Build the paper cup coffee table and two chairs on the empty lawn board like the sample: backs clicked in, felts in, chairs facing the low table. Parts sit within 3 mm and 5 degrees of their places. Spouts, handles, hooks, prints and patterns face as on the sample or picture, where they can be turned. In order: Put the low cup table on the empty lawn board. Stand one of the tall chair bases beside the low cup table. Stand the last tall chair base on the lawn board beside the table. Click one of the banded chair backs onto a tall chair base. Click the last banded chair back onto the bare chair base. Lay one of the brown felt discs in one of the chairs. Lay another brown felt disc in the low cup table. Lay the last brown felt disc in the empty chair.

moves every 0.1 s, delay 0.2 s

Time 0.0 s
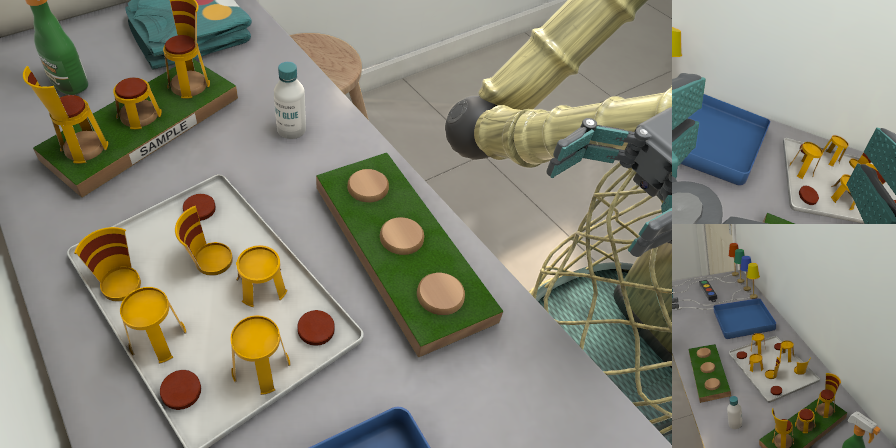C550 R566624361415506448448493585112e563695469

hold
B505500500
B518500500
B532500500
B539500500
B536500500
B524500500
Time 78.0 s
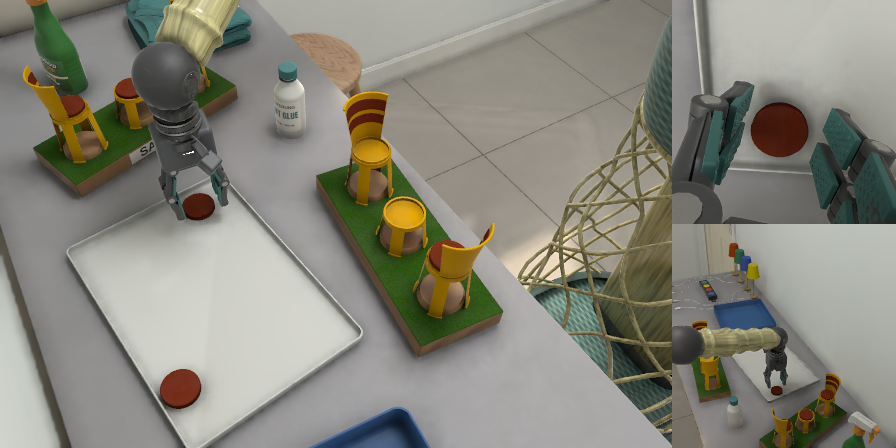C550 R442686418500600500409500459057e502576509

R500510500
R501507499
R501505499
R500503499
hold
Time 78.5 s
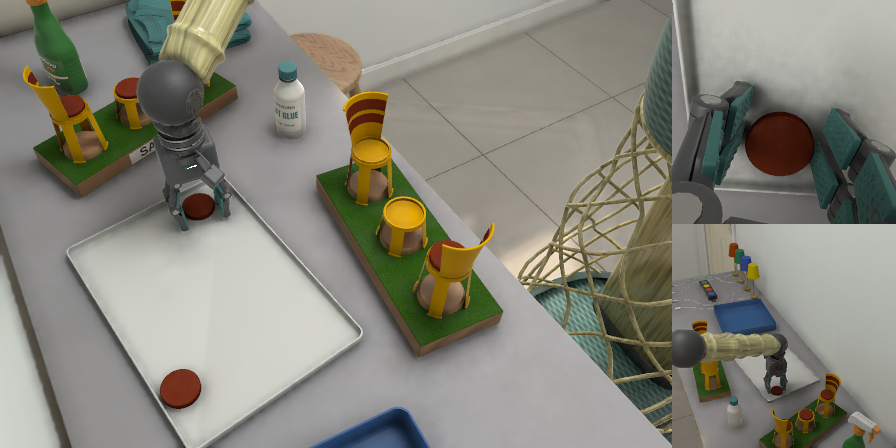C550 R442693419500600500409500459057e501580507

R500499500
R500499500500500500495
hold
hold
hold
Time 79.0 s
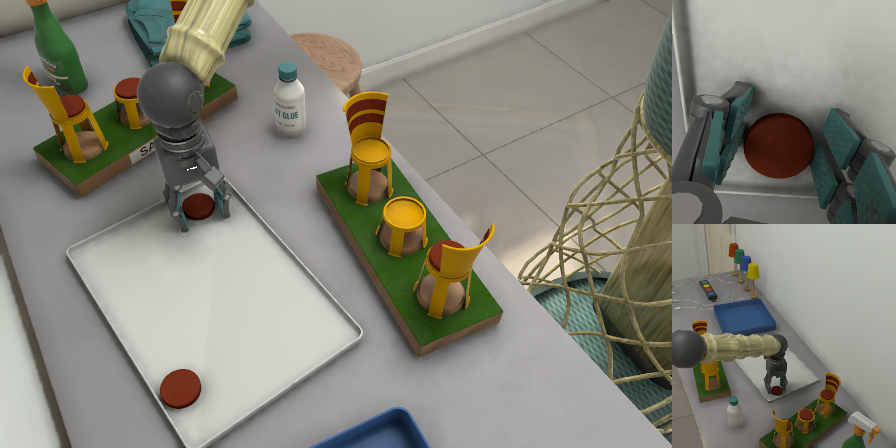C550 R442694419500600500409500459056e501581507

R501499500
R501495500
R500490499
R500483499
R501478500
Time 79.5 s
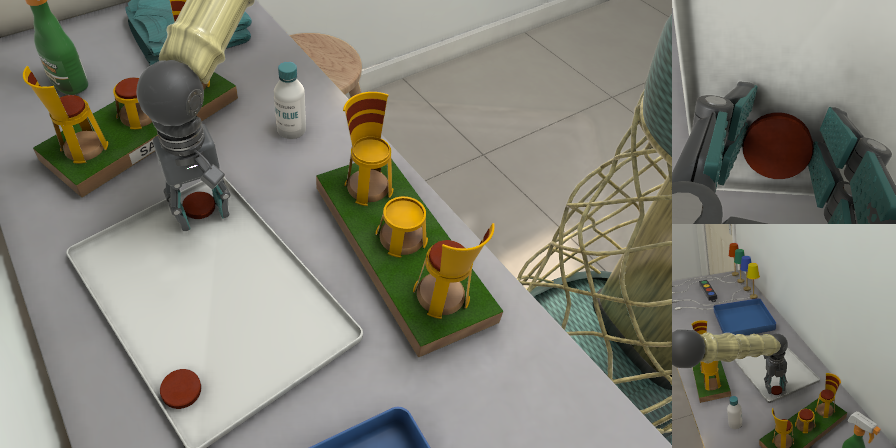C550 R442692419500600500409500459053e501580508

R501481500
R501487500
R500494500
hold
hold
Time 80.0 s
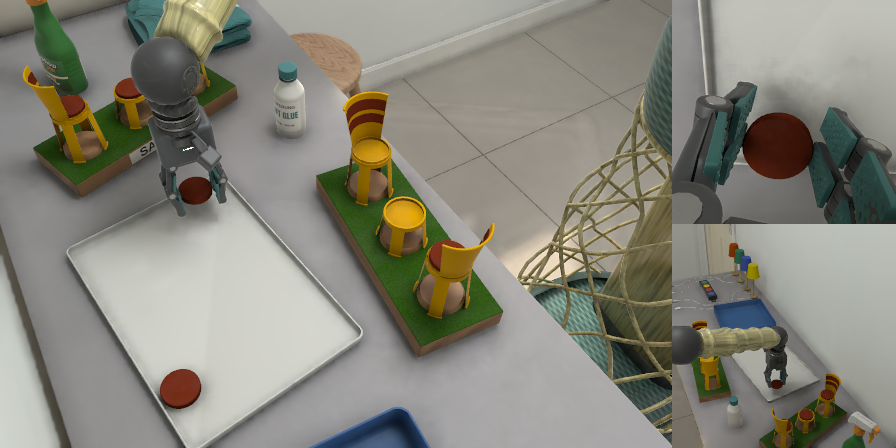C550 R442684419500600500409500459053e502576509

hold
R506496498500499501500
R512490497500497501500
R521480496500495500500
R530472495500493500500
R538469493500492500500
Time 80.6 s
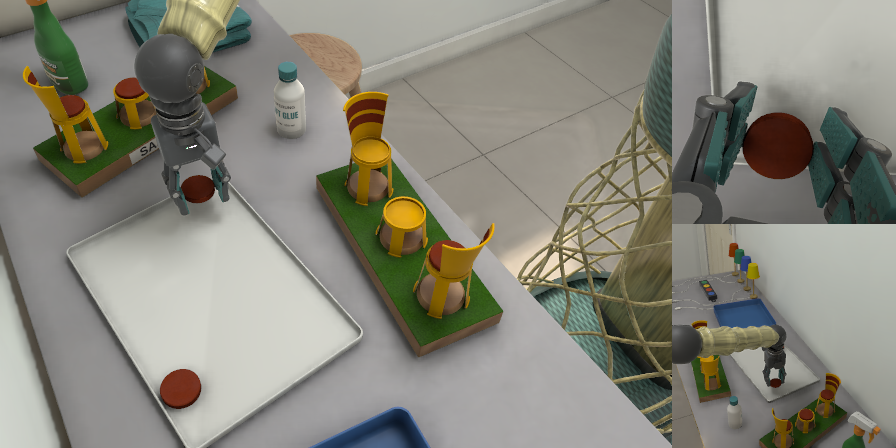C550 R444682418500600500410500457053e503574510

R542468492501491499500
R545471491501491499500
R548474490500490499500
R550479491500490499500
R552483491500490499500
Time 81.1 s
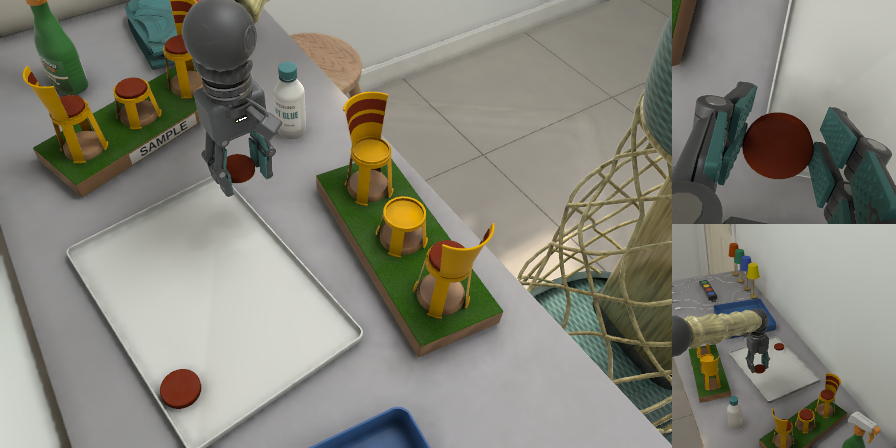C550 R465666415499600500417499444053e507562517

R553488490501491499500
R554493490501491499500
R554499489500490499500
R553505490500490499500
R548510491500491499500
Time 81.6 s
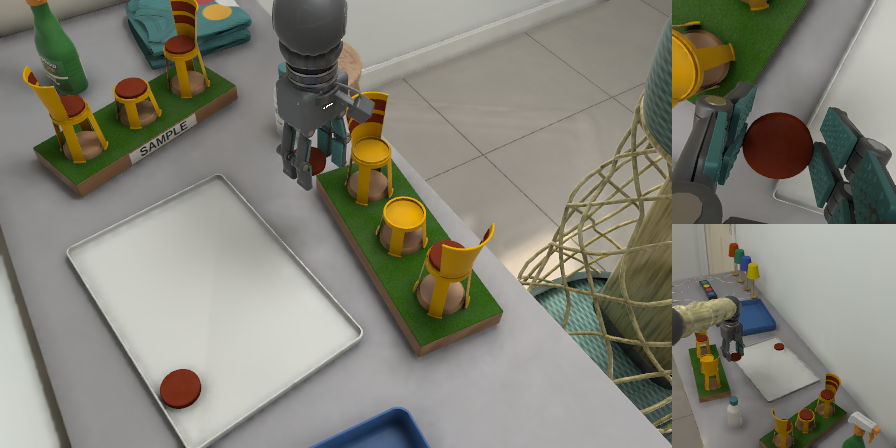C550 R493658409499600500429500430053e510554519

R542512492500492499500
R531511494500494499500
R519507496500497499500
R509503498
hold
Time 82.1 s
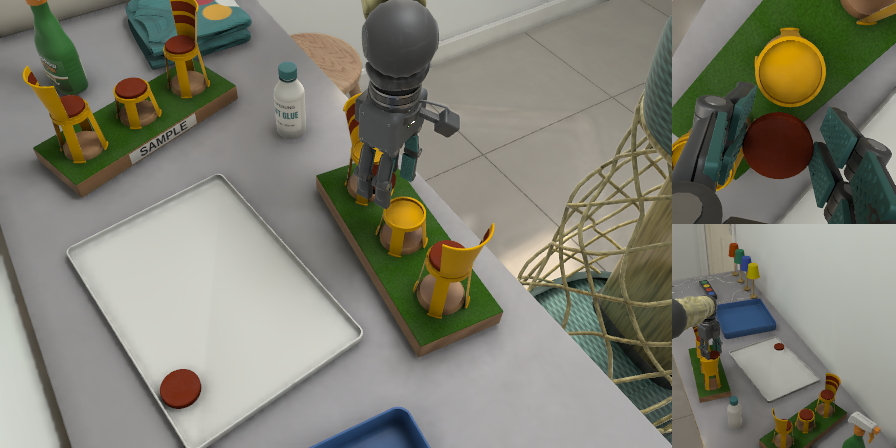C550 R515662405499600500440500420053e509552512

R500500500500500500500
hold
hold
R504501497
R509503493
R515507488
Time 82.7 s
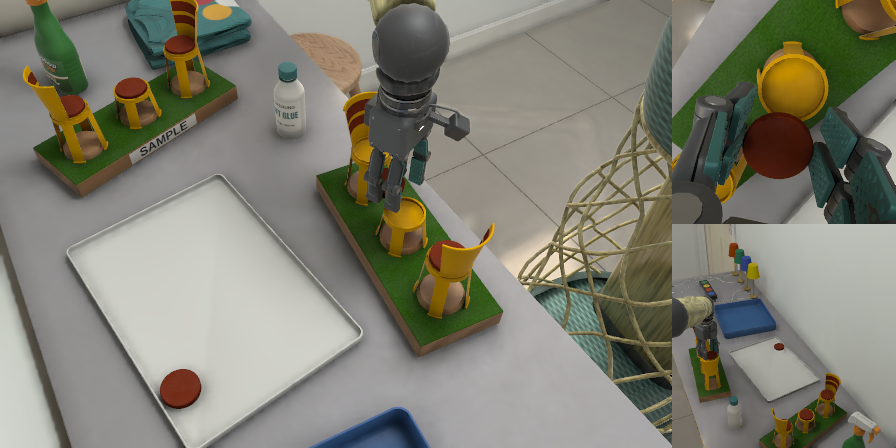C550 R519664404500600500441500419053e509553511

R518510486
R513511490
R506510496
R502509500
R501508500
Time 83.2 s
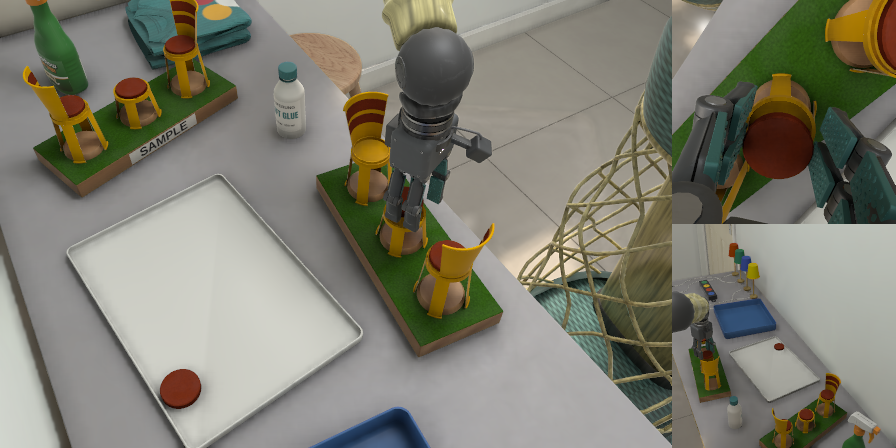C550 R525668399500600500441500419053e507553503

R501505499
R500503499500500500506
hold
hold
R501500500
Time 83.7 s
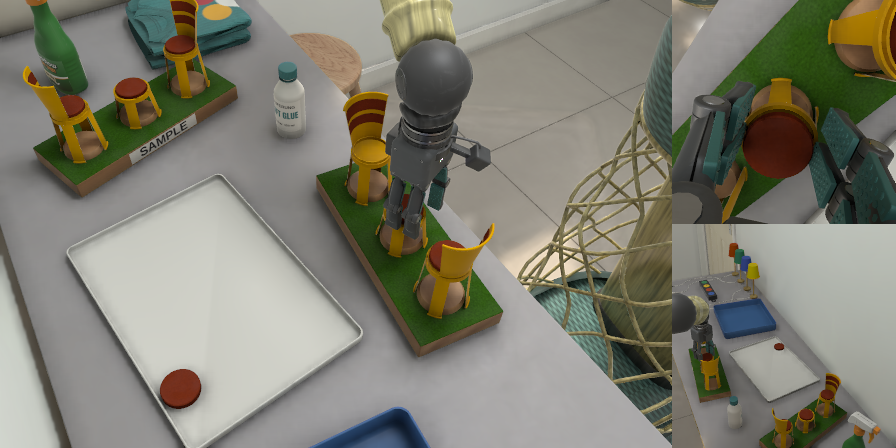C550 R526672399500600500441500419058e507555502

hold
R500497499
R500492500
R500487500
R501484500
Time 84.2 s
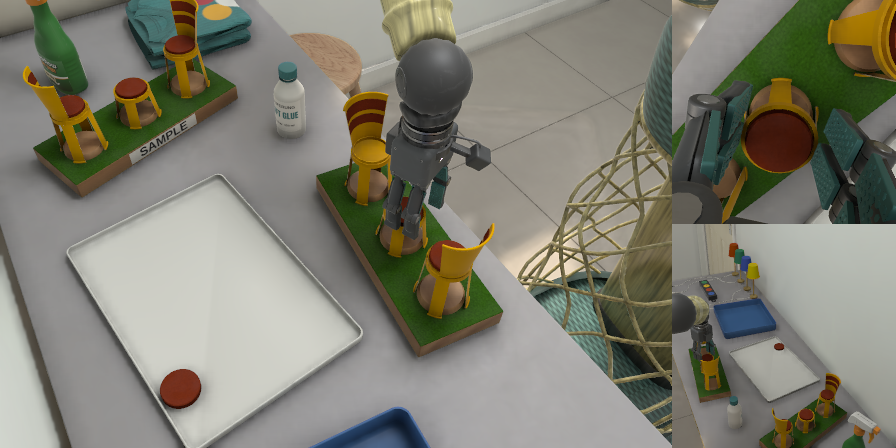C550 R526671399500600500441500419059e507555502

R501486500
R500490500
hold
hold
hold
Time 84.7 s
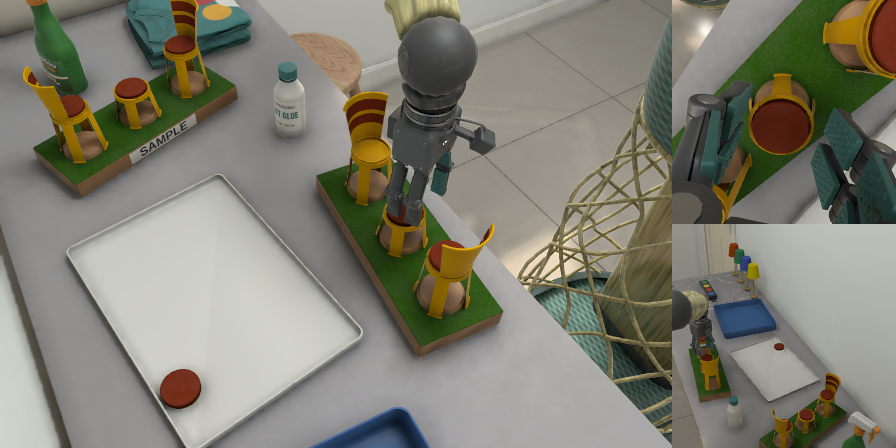C550 R526664399500600500441500419059e508551504

R501494499
R499487498500499500505
R491484492500496500500
R480485485500492500500
R469494477500488500500
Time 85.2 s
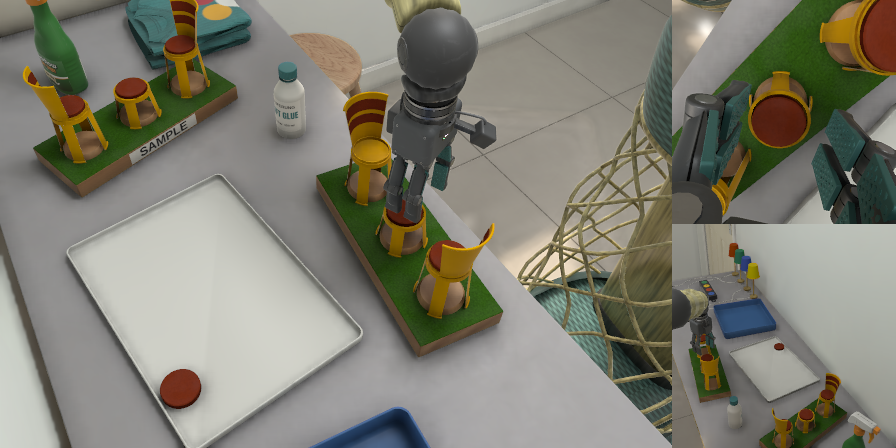C550 R525661398500600500443500418063e509550504

R462503471500486500500
R459509468500484500500
R458510468500484500500
R459511469499484500500
R459512469499484501500
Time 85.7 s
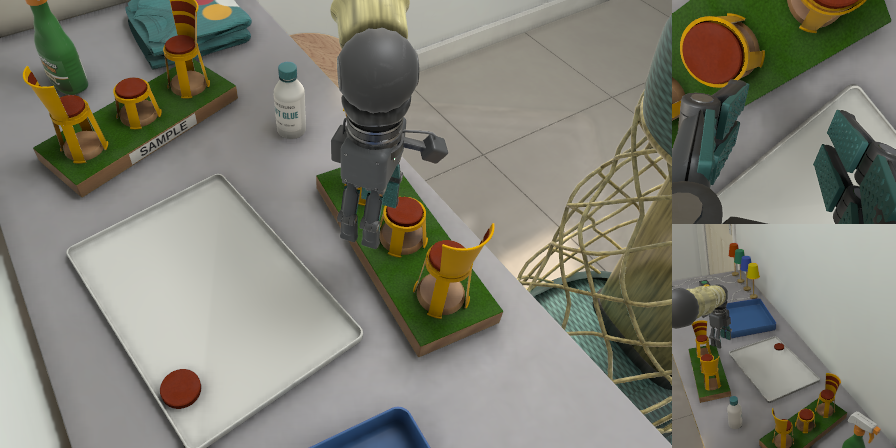C550 R509660386500600501462501408064e506554496

R459514469499484501500
R460515469499484501500
R460516469499484501500
R460516470499484501500
R460518470500484501500
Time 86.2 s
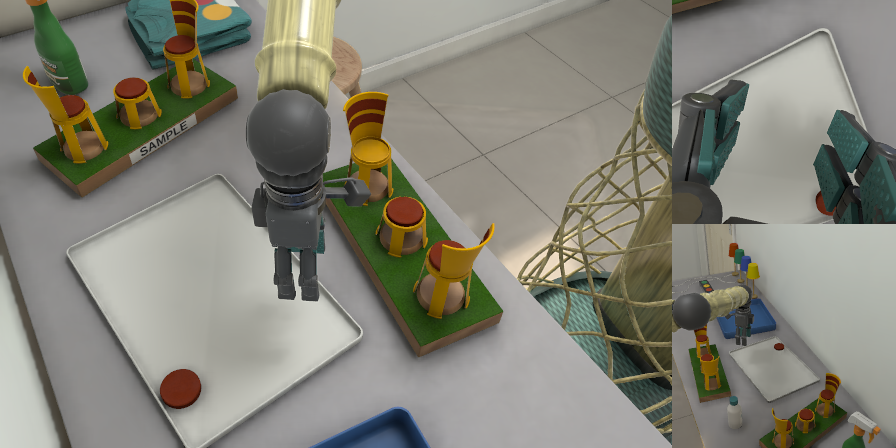C550 R486666370501600500491500400064e503566480

R461519470500484501500
R461520469499484501500
R462520470499484501500
R465520473499485502500
R469518477499487502500
